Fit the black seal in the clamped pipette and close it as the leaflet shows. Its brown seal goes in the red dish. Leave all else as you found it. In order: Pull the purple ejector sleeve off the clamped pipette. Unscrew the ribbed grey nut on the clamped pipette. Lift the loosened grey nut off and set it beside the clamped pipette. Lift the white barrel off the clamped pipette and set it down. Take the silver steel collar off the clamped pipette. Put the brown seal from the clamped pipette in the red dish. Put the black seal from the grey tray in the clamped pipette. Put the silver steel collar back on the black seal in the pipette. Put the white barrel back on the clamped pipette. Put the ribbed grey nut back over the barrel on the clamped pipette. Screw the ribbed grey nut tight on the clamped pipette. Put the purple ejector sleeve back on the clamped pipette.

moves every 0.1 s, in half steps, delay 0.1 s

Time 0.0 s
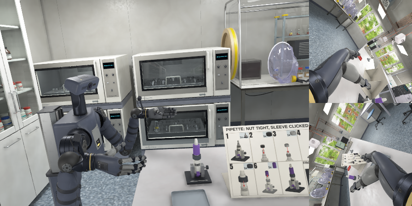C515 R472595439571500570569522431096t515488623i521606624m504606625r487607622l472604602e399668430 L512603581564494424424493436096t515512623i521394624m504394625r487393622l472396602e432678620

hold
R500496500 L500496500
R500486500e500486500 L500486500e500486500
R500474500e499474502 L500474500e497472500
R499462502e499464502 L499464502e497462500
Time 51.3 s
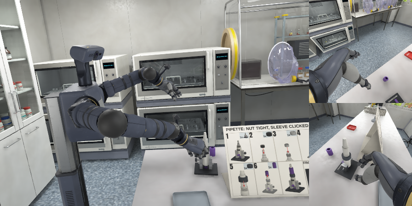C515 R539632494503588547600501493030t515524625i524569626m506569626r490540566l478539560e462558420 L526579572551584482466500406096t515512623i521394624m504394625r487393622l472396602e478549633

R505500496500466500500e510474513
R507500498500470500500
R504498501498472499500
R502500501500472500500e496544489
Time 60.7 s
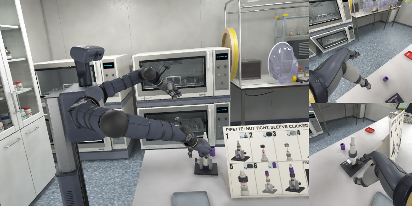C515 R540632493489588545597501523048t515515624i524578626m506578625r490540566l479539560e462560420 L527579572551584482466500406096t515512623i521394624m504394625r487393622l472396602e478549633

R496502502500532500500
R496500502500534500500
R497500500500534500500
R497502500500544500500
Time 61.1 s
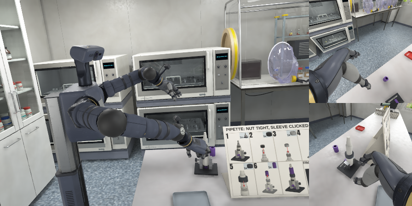C515 R539632494499588547600501501048t515515624i524578626m506578625r490540566l479539560e461559420 L526579572551584482466500406096t515512623i521394624m504394625r487393622l472396602e478549633

R497500500500558500500
R497498500500566500500
R495498504498574499500e539510527
R495500506498590499500
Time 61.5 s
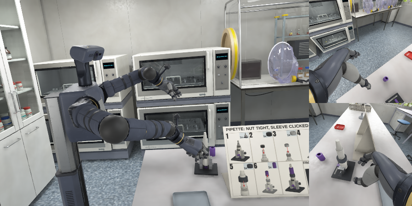C515 R539632493522589541587501451048t515515624i524578626m506578625r490540566l479539560e465565422 L526579571551584482466500406096t515512623i521394624m504394625r487393622l472396602e478549633

R496500509500604500500e590508583
R496502509500610500500e597510607
R496500509497610500500e590516616
R494502511498610503500e579500625 Le500496503
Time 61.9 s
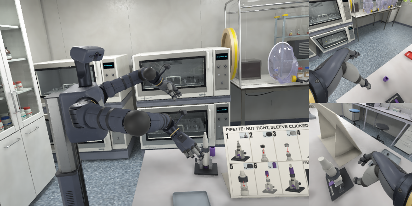C515 R539632494546588512525500403048t515515624i524578626m506578625r490540566l479539560e484568442 L527579572551584482466500406096t515512623i521394624m504394625r487393622l472396602e478549633

R497504510499610504500e565476630
R500500510499610502500e549462627
R502498511499610502500e534458624
R506498509499610502500e522480610
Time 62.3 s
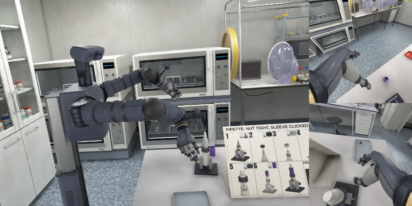C515 R539633494542588479454500411048t515515624i524578626m506578625r490540566l479539560e493563462 L526579572551584482466500406096t515512623i521394624m504394625r487393622l472396602e478549633

R507496508500608500500e516520585
R506500505500604500500e509544567
R504502501502594501500e506534565 Le500502500
R506502499500576500500e501516561 Le500500500
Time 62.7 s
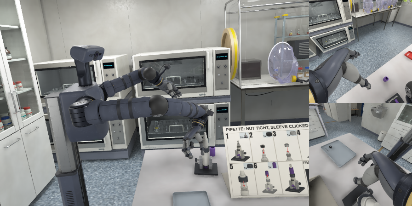C515 R539632495508588454402499480048t515515624i524578626m506578625r490540566l479539560e498567486 L527579572551584482466500406096t515512623i521394624m504394625r487393622l472396602e478549633

R504498501501554498500e499508554 Le501500498
R504500501501526498500
R505502494500508500500
hold
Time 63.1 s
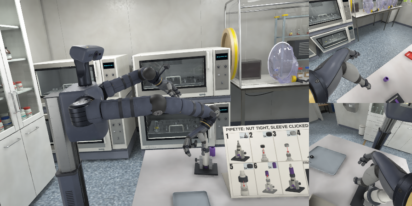C515 R539632495498588453400501505048t515515624i524578626m506578625r490540566l479539560e497567493 L526579572551584482466500406096t515512623i521394624m504394625r487393622l472396602e478549633

hold
Rt500506500i500494500m500495500
hold
Ri500494500m500495500
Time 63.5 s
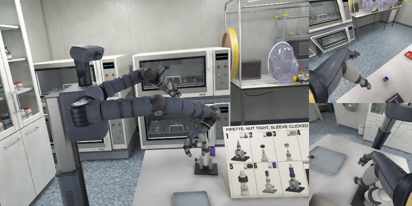C515 R539632495499588453400501505043t515518625i524575626m506576626r490540566l479539560e497567492 L526579572551584482466500406096t515512623i521394624m504394625r487393622l472396602e478549633

Rt500504500i500496500m500495500
Rt500501500m500499500
Rt501511497i500493498m500494498r500500498l500500499
Rt500501500i500499500m500499500r500499500l501500500
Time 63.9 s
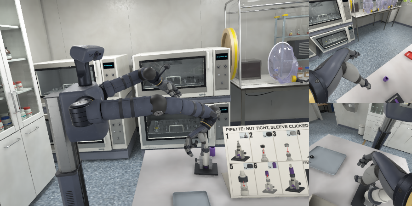C515 R539632495499588453400501505031t515524624i524568625m506571625r490540566l479539560e497567492 L526579572551584482466500406096t515512623i521394624m504394625r487393622l472396602e478549633

Rt500509498i500496499m500495499r500500499l500500499
R499504494500494503500t499497501i500503501m500501501r500500501l500500501
R496504495500478503500i500502500
R494504495499456502500e501478468
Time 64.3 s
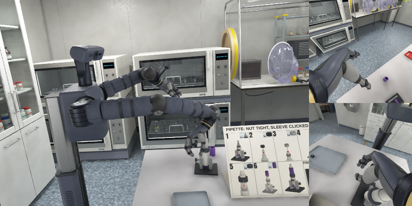C515 R539632495501588453400500498027t515526624i524568625m506569625r490540566l478539560e497565491 L526579572551584482466500406096t515512623i521394624m504394625r487393622l472396602e478549633

R492504497499432502500l501500500
R492500497500414500500e495450456
R494496495500410500500e491450448
R494498495500410500500
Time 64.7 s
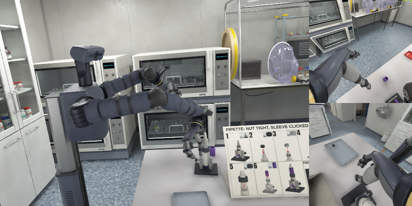C515 R539632494528588462419500442030t515525624i524569625m506569625r490540566l479539560e496556481 L527579572551584482466500406096t515512623i521394624m504394625r487393622l472396602e478549633

R494498495500410500500
R495500494499410502500e482460441
R496500492499410502500e479482421
R499500492502410501500e473506397
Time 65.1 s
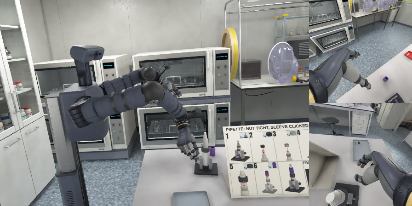C515 R539632494544588484467500406030t515524624i524569625m506569625r490540566l479539560e494548472 L526579572551584482466500406096t515512623i521394624m504394625r487393622l472396602e478549633

R500500493502410501500e465530383
R502500491500410500500e454528382
R502500491501410498500e440530384
R502498494501410498500e427530387
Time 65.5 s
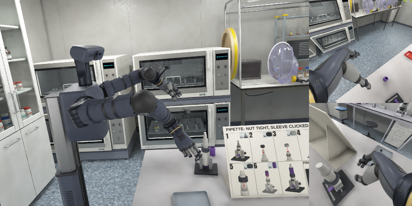C515 R539632494543589516535500406030t515524624i524569625m506569625r490540566l479539560e486552448 L527579571551584482466500406096t515512623i521394624m504394625r487393622l472396602e478549633

R505498494501410498500e415534390
R506500492500410500500e413540404
R506502492500410500500e420536424
R509500494501416498500e445514456
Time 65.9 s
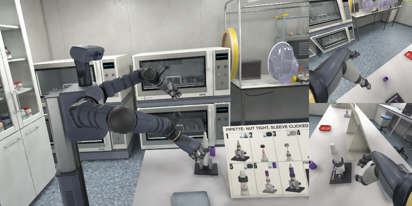C515 R539632494519589542591500458030t515524624i524569625m506569625r490540566l479539560e464561422 L526579571551584482466500406096t515512623i521394624m504394625r487393622l472396602e478549633

R508498496503438500500
R507496498503458500500
R504498501502466501500
R504500501500468500500
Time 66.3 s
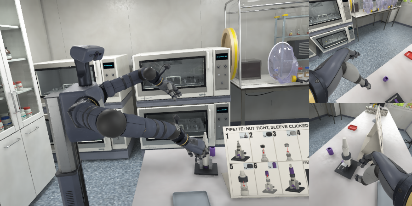C515 R539632493503588547600501492030t515524624i524569625m506569625r490540566l479539560e461559419 L526579572551584482466500406096t515512623i521394624m504394625r487393622l472396602e478549633

R504500498500468500500e512480511
R505500496500468500500e506498505
R506498499500468500500
R503498502500470500500e499544492
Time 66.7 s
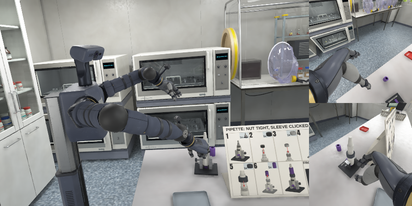C515 R540632493490588546598501520030t515524624i524569625m506569625r490540566l479539560e463558421 L526579572551584482466500406096t515512623i521394624m504394625r487393622l472396602e478549633

R500496500501480498500
R498498499
R499496502e498510499
R499494502e495510496
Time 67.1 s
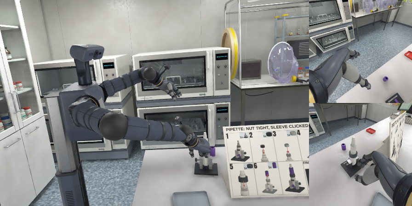C515 R540631493487588545596500528030t515524624i524569625m506569625r490540566l479539560e462562420 L526579571551584482466500406096t515512623i521394624m504394625r487393622l472396602e478548633

hold
hold
hold
R500504500
R500508500
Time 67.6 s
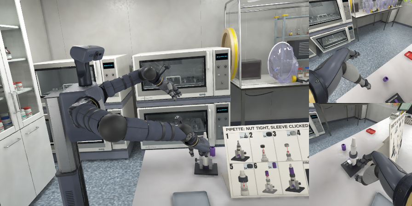C515 R540631493487588545596500528030t515524624i524569625m506569625r490540566l479539560e462563420 L526579572551584482466500406096t515512623i521394624m504394625r487393622l472396602e478549633

R500506500
hold
hold
R499502502500510500500t500495500i500505500m500504500
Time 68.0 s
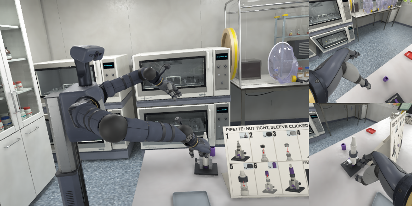C515 R540632493487588545596500528030t515524624i524569625m506569625r490540566l479539560e462564420 L526579572551584482466500406096t515512623i521394624m504394625r487393622l472396602e478549633

R497502500500520500500t500491500i500509500m500509500e496486499
R496500502499528502500
R494500501499534502500e494490495
R496498502500536500500
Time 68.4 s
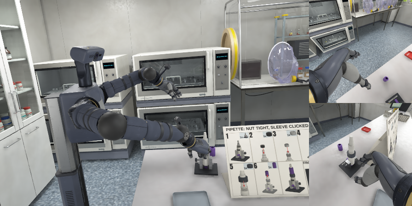C515 R539632493494588546599501512046t515517624i524577625m506578625r490540566l479539560e461561419 L527579572551584482466500406096t515512623i521394624m504394625r487393622l472396602e478549633

R496502499500540500500
R496502499500550500500
R497500500498560499500
R498498503498566499500e528508519
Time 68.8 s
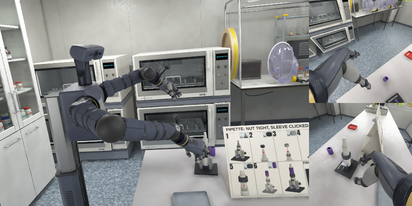C515 R539632493507588546599501483048t515516624i524578625m506578625r490540566l479539560e460564418 L526579571551584482466500406096t515512623i521394624m504394625r487393622l472396602e478549633

R496498505501580498500
R495500506500594500500
R494502508500600500500
R496502509499596502500e586506595
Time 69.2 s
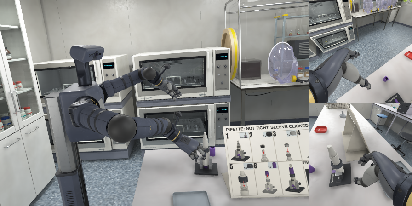C515 R539632493532588534572501430048t515516624i524578625m506578625r490540566l479539560e470567426 L526579572551584482466500406096t515512623i521394624m504394625r487393622l472396602e478549633

R497500508499578502500
R498498506497558500500
R498500503499532502500
R497502500499510502500
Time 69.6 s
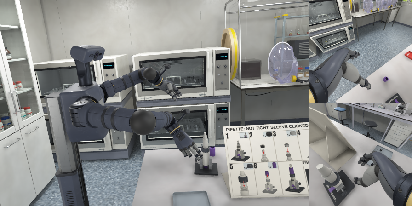C515 R539632494547588508518500402048t515516624i524578625m506578625r490540566l479539560e485569444 L527579572551584482466500406096t515512623i521394624m504394625r487393622l472396602e478549633

hold
hold
Rt500504500i500496500m500496500
Rt500505500i500495500m500495500
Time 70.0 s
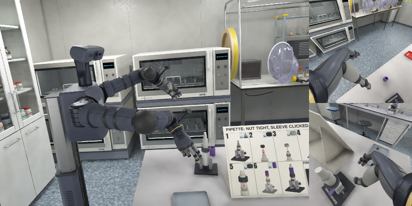C515 R539632494546588507516500401047t515516624i524578625m506578625r490540566l479539560e486569445 L526579571551584482466500406096t515512623i521394624m504394625r487393622l472396602e478549633

R500500500t500505500m500495500
Rt500504500i500495500m500495500
Rt500504500i500496500m500495500
Rm500497500
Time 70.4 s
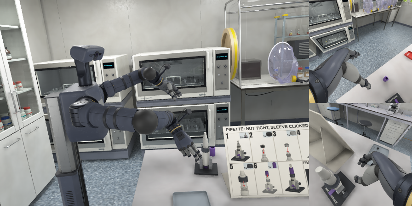C515 R539632494546588507516500401035t515521624i524572625m506572625r490540566l479539560e486569445 L526579572551584482466500406096t515512623i521394624m504394625r487393622l472396602e478549633

Rt501507499i500497500m500496499r500500499l500500499
Rt500501500i500499500m501500500r500500499
R500500500500498500500t500507499i500496499m500496499
R501500498500482500500t500498500i500501500m500501500r500500501
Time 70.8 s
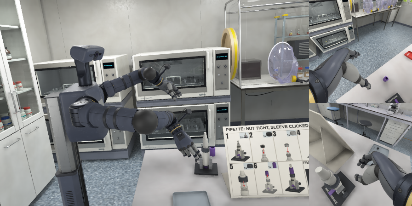C515 R539632494546588507516500401027t515526624i524569625m506568625r490540566l479539559e486569445 L526579572551584482466500406096t515512623i521394624m504394625r487393622l472396602e478549633

R501498496500462500500r500500501l500500501
R500498493500438500500t500496501
R503500492500420500500
R503498492500412500500
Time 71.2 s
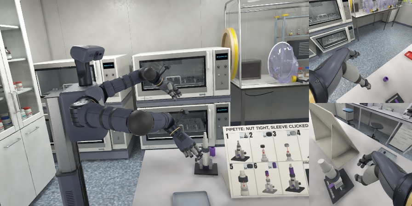C515 R539632494542589520543500410029t515525624i524569625m506569625r490540566l479539560e480567436 L527579572551584482466500406096t515512623i521394624m504394625r487393622l472396602e478549633

R504498495502410501500
R505498496502410501500e431488445
R507500498502414501500
R506496499501432498500e472476481
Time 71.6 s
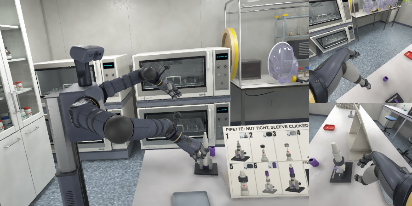C515 R539632493519589541590501456030t515524624i524569625m506569625r490540566l479539560e464565421 L526579571551584482466500406096t515512623i521394624m504394625r487393622l472396602e478549633

R506496499502452497500
R506498499503462500500
R503500500502464501500
R504498498500464500500
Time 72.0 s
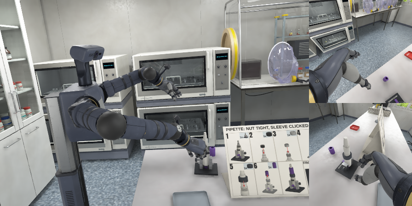C515 R539632494501588547600501497030t515524624i524569625m506569625r490540566l479539560e461561419 L526579572551584482466500406096t515512623i521394624m504394625r487393622l472396602e478549633

R506498499498466499500e506510502
R504498501498466499500
R500500500500474500500
R499496502
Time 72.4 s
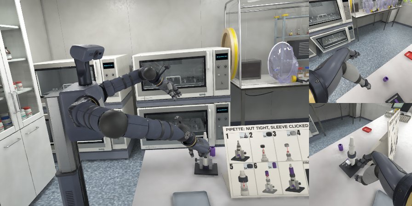C515 R540632494489589545597501523030t515524624i524569625m506569625r490540566l479539560e462561420 L526579572551584482466500406096t515512623i521394624m504394625r487393622l472396602e478548633

R499494502e494512495
R499494502e492514494
hold
hold
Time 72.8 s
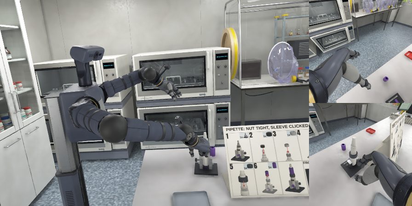C515 R540631494487589545596501528030t515524624i524569625m506569625r490540566l479539560e462564420 L526579572551584482466500406096t515512623i521394624m504394625r487393622l472396602e478549633

R500500500
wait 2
R500502500
R500506500
R500506500
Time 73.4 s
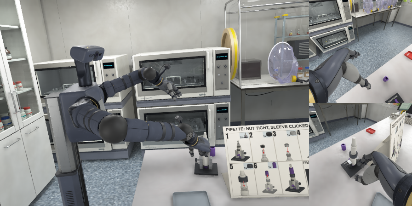C515 R540631494487588545596501528030t515524624i524569625m506569625r490540566l479539560e462565420 L526579572551584482466500406096t515512623i521394624m504394625r487393622l472396602e478549633

R500504500
hold
hold
R497498500500508500500t500499500i500501500m500502500
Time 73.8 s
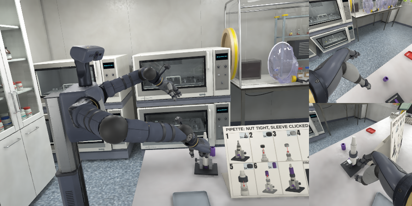C515 R540632494487588545596500528030t515524624i524569625m506569625r490540566l479539560e462565420 L526579572551584482466500406096t515512623i521394624m504394625r487393622l472396602e478549633

R496500499500518500500t500491500i500509500m500509500
R496500499500528500500e492484497
R496500499500536500500
R496498502500538500500
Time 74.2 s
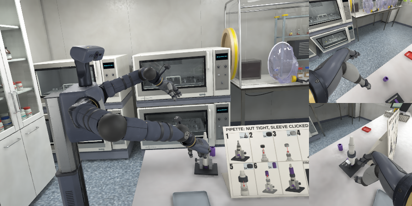C515 R539632493492589546599501515044t515518625i524576625m506576625r490540566l479539560e461562419 L526579572551584482466500406096t515512623i521394624m504394625r487393622l472396602e478549633

R496498502500544500500
R497500500500554500500
R497500500500562500500
R496500502500568500500
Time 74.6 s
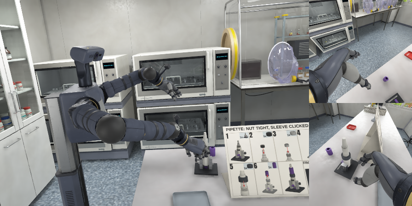C515 R539632494508589546598501481048t515515624i524578625m506578625r490540566l479539560e460565418 L526579572551584482466500406096t515512623i521394624m504394625r487393622l472396602e478549633

R496500505500582500500
R495500506498596499500
R496500509498600499500
R496500509500594500500
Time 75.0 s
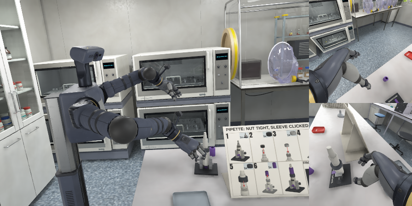C515 R539632493534588533569500428048t515515624i524578625m506578625r490540566l479539560e471568427 L526579571551584482466500406096t515512623i521394624m504394625r487393622l472396602e478549633

R497502508499576502500
R495502506499552502500
R496502502499526502500
hold
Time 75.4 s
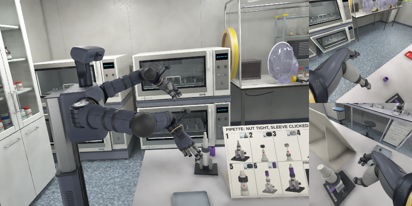C515 R539632494547588508517500402048t515515624i524578625m506578625r490540566l479539560e485571444 L527579572551584482466500406096t515512623i521394624m504394625r487393622l472396602e478549633

hold
hold
Rt500506500i500495500m500495500
hold
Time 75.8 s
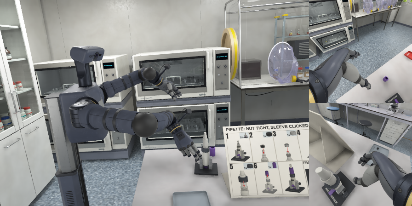C515 R539632494546588508516500401048t515515624i524578625m506578625r490540566l479539560e485572444 L526579571551584482466500406096t515512623i521394624m504394625r487393622l472396602e478549633

Ri500495500
Rt500505500i500495500m500496500
Rt500501500i500499500m500499500
Rt501512498i500495499m500495499r500500498l500500498
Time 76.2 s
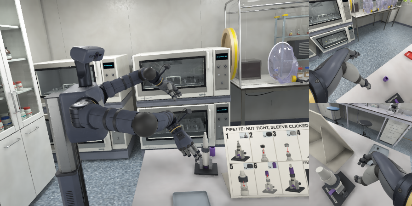C515 R539632494546588508516500401036t515521625i524572625m506573625r490540566l479539560e485572444 L526579572551584482466500406096t515512623i521394624m504394625r487393622l472396602e478549633

Rt500501500i500499500m500500501r500500499l500500499
Rt501512497i499494499m500494499r500500498l500500499
R500498500500496500500t499496501i500500501m500500501r500500501l501500501
R501498498500478500500
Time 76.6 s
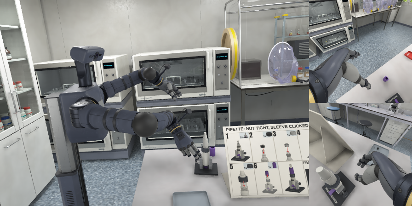C515 R539632494546588508516500401026t516528624i523569625m506570625r490540565l478539559e485571444 L526579572551584482466500406096t515512623i521394624m504394625r487393622l472396602e478549633

R501500496500456500500
R502500494500434500500t500498500
R503498492500418500500
R503498492500412500500
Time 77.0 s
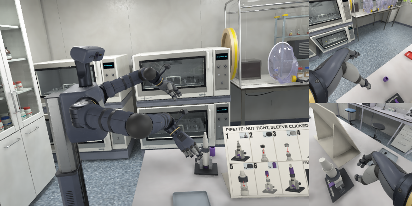C515 R539632494539589524553500415030t515524624i524569626m506570626r490540566l479539560e475569430 L527579572551584482466500406096t515512623i521394624m504394625r487393622l472396602e478549633

R504498495502412501500
R504498498502412501500e433488446 Le500500500
R506498499501418498500
R506496499501436498500e473474482
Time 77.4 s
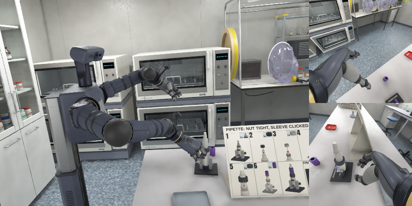C515 R539632494518589542591501459030t515525624i524569626m506570626r490540566l479539560e463568420 L526579571551584482466500406096t515512623i521394624m504394625r487393622l472396602e478549633

R506498499503452500500
R506498499503458500500
R506498499500458500500
R506498499500460500500
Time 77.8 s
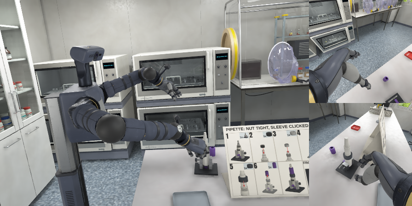C515 R539632494498588547600501503030t515525624i524569626m506570626r490540566l479539560e461562419 L526579572551584482466500406096t515512623i521394624m504394625r487393622l472396602e478549633

R504498501500462500500e504522501
R502498501501470498500
R498496499501484498500
hold
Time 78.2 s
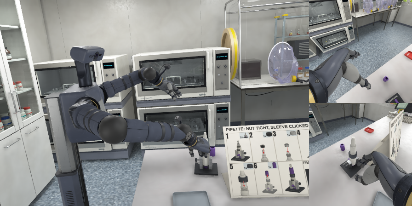C515 R540632494487588545597501526030t515525624i524569626m506570626r490540566l479539560e461565419 L527579572551584482466500406096t515512623i521394624m504394625r487393622l472396602e478549633

R499494502
hold
hold
hold
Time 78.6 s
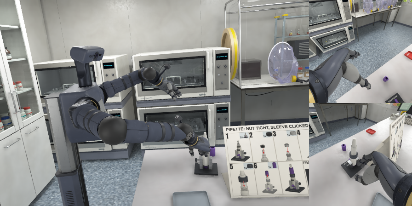C515 R540630494487588545596500528030t515525624i524569626m506570626r490540566l479539560e461566419 L526579572551584482466500406096t515512623i521394624m504394625r487393622l472396602e478549633

R500492500
R498482499
R498472499
R499466502
